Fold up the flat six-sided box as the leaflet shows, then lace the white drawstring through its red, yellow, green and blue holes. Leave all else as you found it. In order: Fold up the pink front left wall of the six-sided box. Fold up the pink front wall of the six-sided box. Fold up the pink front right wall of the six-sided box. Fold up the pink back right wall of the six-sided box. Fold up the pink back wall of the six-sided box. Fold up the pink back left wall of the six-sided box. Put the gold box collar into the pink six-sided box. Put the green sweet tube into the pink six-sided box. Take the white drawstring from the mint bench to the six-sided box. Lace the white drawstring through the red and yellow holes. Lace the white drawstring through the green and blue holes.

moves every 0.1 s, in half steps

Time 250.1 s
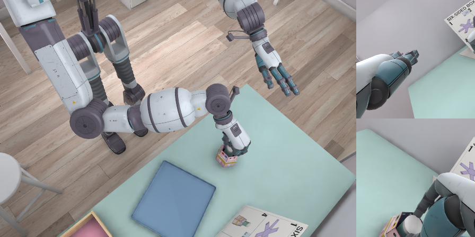C562 R566750354500600500564500423019t522532653i523585655m509556579e436723366 L598721410520594472446534577035t572372592i538323619m506310626e553705556

hold
hold
hold
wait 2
R500500500500502500500t500506499i500495499
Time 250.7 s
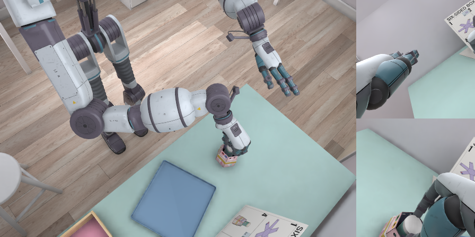C562 R566750354500600500564500423019t522532653i523585655m509556579e436724366 L598721410519594472446534577035t572372592i538323619m506310626e553705556

Rt500503500i500498500
R500500498t500499500i501500500
Ri500501500
Rt500499500
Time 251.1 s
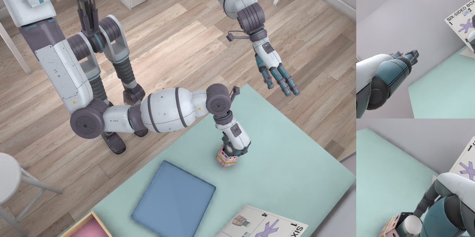C562 R566750354500600500563500423021t522530653i523587655m509556579e437724367 L598721410519594472446534577035t572372592i538323619m506310626e553705556

Rt500499500i499501500
Rt500498500i499502500
Rt500495500i499505500m500499503
Rt500495500i500504500m500500507
